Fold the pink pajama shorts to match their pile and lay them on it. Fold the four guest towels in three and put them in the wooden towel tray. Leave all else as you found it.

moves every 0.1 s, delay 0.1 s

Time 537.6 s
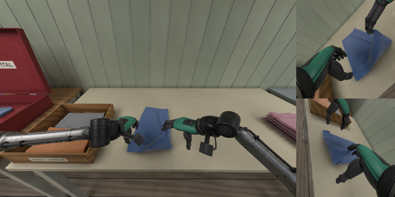C533 R531600318494599508425490566096t515488623i521616619m505620622r488607622l473602603e605587240 L480600323505599514471515405061t515491624i521415625m504415625r487414621l472412609e387547270 E500525

R517494542496490496500i499488505m500493502 L497494533498496501500e510493512
R518495545496490496500i500488504m499491502 L496496535498496501500e511493512
R515497538497492497500i501496503m499492502 L497497531498497500500
R511498528498495498500i501501500 L498498523499498500500
R506500514i501504499 L499499511
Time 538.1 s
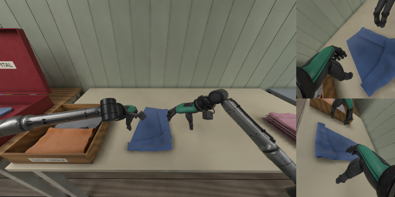C533 R540598338499600500415499553096t515487623i520603625m504608625r488607622l472604602e599581259 L479598340502600510477510403061t515491624i521415625m504415625r487414621l472412609e393545276 E500525

L500499503
R500500500501500500500
R500499500
hold
hold
hold
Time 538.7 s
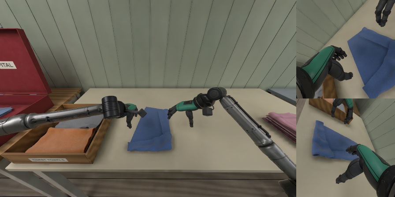C533 R541598341500600500414500552096t515487623i521606624m504607625r488607622l472604602e598580262 L479598342502599510478510403061t515491624i521415625m504415625r487414621l472412609e394545277 E500525

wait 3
E500507
E500529
E500554
E500567
E500558
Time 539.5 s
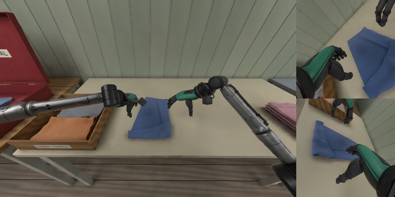C541 R541595342500600500414500552096t515487623i521606624m504607625r488607622l472604602e598577263 L478595343502599510478510403061t515491624i521415625m504415625r487414621l472412609e394542278 E500533

hold
hold
hold
hold
hold
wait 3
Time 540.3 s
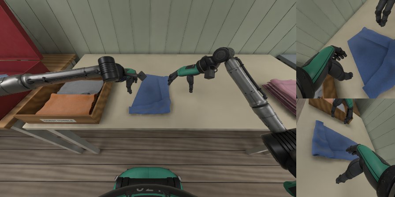C550 R541591344500600500414500552096t515487623i521606624m504607625r488607622l472604602e598574265 L478591345502599510478510403061t515491624i521415625m504415625r487414621l472412609e394539280 E500542

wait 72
R495500505499498498500 L506500510499499500500
R490501510498495495500 L514501521498498499500
R485502516497492493500 L521504531497498498500
R482504518497491492500 L523507535496498498500
R481506516497490491500 L522510533496498498500e532502520
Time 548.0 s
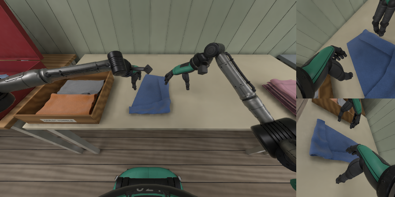C550 R537592349507600497411508544096t515487623i521606624m504607625r488607622l472604602e593572272 L485593354503600507480507402061t515491624i521415625m504415625r487414621l472412609e400540286 E500542

R482507513497490491500 L519513528497497498500
R484509510497490491500 L514515521497497498500
R485511507497490492500 L509518514497497498500
R487517503498493494500 L504522507498498498500
R489520501499496497500 L501525503
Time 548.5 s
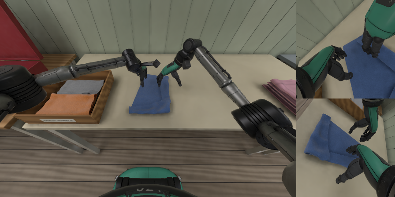C550 R529597354523597493407524526096t515487623i521606624m504607625r488607622l472604602e580566284 L493601366506600499485500401061t515491624i521415625m504415625r487414621l472412609e415542293 E500542

R492520500 L500524500500500500500
R495516500 L501519500500500500500
R498510499 L500511499
hold
hold
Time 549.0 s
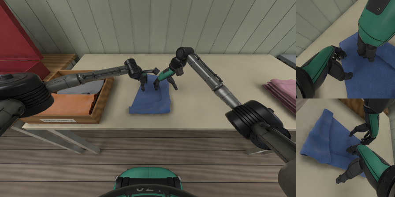C550 R526606354525597493407526524096t515487623i521606624m504607625r488607622l472604602e576568284 L493610366507600499485500401061t515491624i521415625m504415625r487414621l472412609e417548293 E500542

R500499500 L500499500
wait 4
L500501500
L501505500
L501509500
L501510499
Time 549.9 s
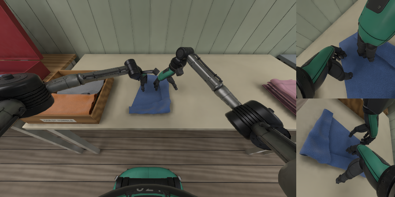C550 R526605354525597493407526524096t515487623i521606624m504607625r488607622l472604602e576568284 L493611366507600499485500401061t515491624i521415625m504415625r487414621l472412609e417548293 E500542

L500508500
L500505500
L500504499
Lm500500501
L500504500
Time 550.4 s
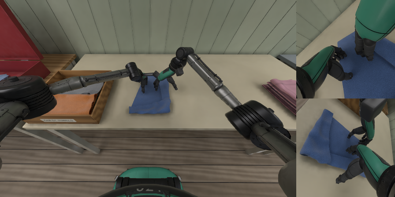C550 R526605355525597493407526524096t515487623i521606624m504607625r488607622l472604602e576568284 L493614366507600499485500401062t514492624i521415625m504415625r487414621l472412609e418550293 E500542

hold
Lt501500500
Lt501499501m500499501
hold
L500503499
hold
Lt502499500
Lm500499501
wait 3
Lm500498500
Lt501500499
hold
hold
Lt501500500
hold
Lm501498501
Lt501500501
hold
L500504499
hold
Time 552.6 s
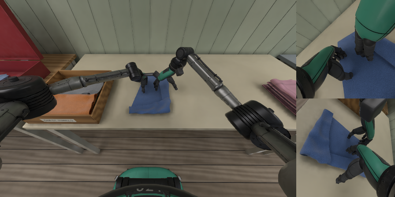C550 R526605355525597493407526524096t515487623i521606624m504607625r488607622l472604602e576568284 L493614366507600500485501401061t515491625i521415625m504415625r487414621l472412609e418550293 E500542

hold
L500504500m500498501
hold
hold
hold
Lm499498500
Lt500500499
hold
hold
hold
Lt501500501
Lm500498501
hold
hold
Lt501500500
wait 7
R500504501
R500508501
R500509500500500499500
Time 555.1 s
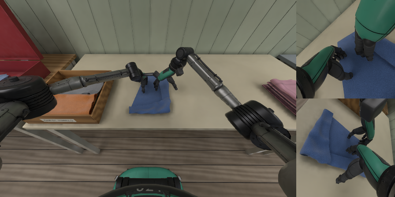C550 R526606355525597493407526524096t515487623i521606624m504607625r488607622l472604602e576569284 L494614366507600500485501401062t515492624i521415625m504415625r487414621l472412609e418550293 E500542

R501507500
R505504499500500499500
R509501499500500498500
R513499498 Lt501499500m500498501
R516499497500500498500
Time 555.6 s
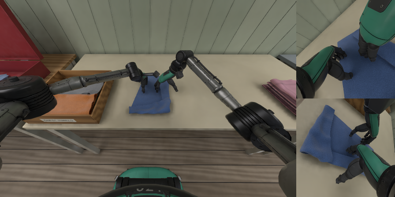C550 R528609354527596493407528524096t515487623i521606624m504607625r488607622l472604602e577569283 L494614366507600500485501401062t515492624i521415625m504415625r487414621l472412609e418550293 E500542

R518500497
R518499497499500498500
R517499497 Lm501497501
R516499497499500498500
R514499497499500498500
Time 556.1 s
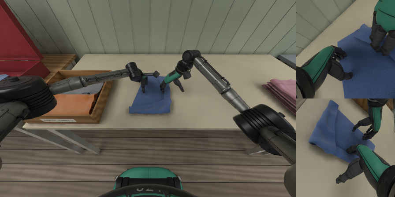C550 R537608352530595493408531524096t515487623i521606624m504607625r488607622l472604602e583569281 L494614366507600500485501401062t515492624i521415625m504415625r487414621l472412609e418550293 E500542

R514499498499500497500
R514500498499500497500
R514500498 Lm500498500
R514499497499500498500
R514499497499500497500 Lm499498500
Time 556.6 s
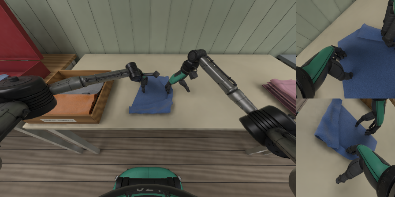C550 R544608351534594492409535524096t515487623i521606624m504607625r488607621l472604602e586569279 L493614366507600500485501401062t515492624i521415625m505414625r487414621l472412609e418550293 E500542

R514499498499500497500 Lm499498501
R514500498499501497500
R514499498
R514500498500500498500
R514500498499500498500
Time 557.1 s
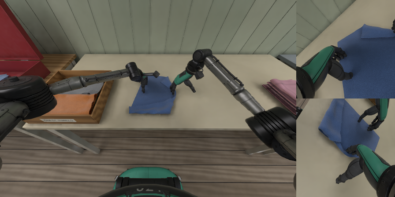C550 R552607349538592490411539524096t515487623i521606624m504607625r488607621l472604602e590568278 L494614366507600500485501401062t515492624i521415625m504414625r487414621l472412609e418550293 E500542

R514500497499500498500
R514499497499500498500
R514499497500500498500
R514499498500500498500
R514500498499500498500
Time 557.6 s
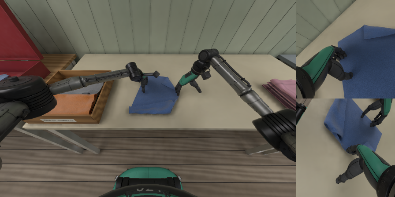C550 R559606347541591490412542523096t515487623i521606624m504607625r488607621l472604602e593567275 L494614366507600500485501401062t515492624i521415625m504415625r487414621l472412609e418550293 E500542

R514500498499500498500
R513500498499500498500
R511500498
R508500499500500499500
hold
